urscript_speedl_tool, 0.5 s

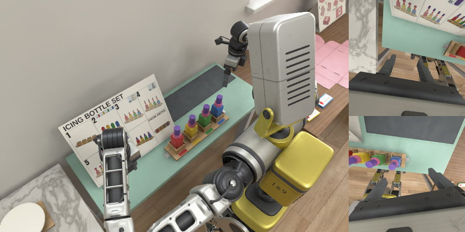R 240 703 765, -1 100 0, 48 0 88, 110. L -161 754 344, -1 100 0, 74 0 67, 57. Base. Camera 947, 0 79 61, 100 0 0

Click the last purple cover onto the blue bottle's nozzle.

speedl(in_tool([-0.002, 0.009, -0.011, 0.00, 0.00, -0.10]), a=5) # right
rq_move(0) # right
speedl(in_tool([0.000, 0.000, 0.000, 0.00, 0.00, 0.00]), a=5) # left
rq_move(122) # left
set_base([0.000, 0.000, 0.000])
